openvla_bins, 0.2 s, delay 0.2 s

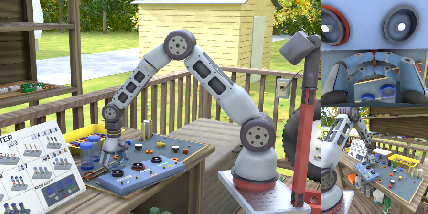R -191 261 1599, -2 97 24, -71 16 -68, 0, tips 18 -9 131, 18 7 132, -18 7 132, -18 -7 132. Base. Camera 670, 1 -97 -24

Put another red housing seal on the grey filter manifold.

128 128 128 128 128 128 0 128 128 128 128 128 128 128 128 128 128 128 128 128 128 128
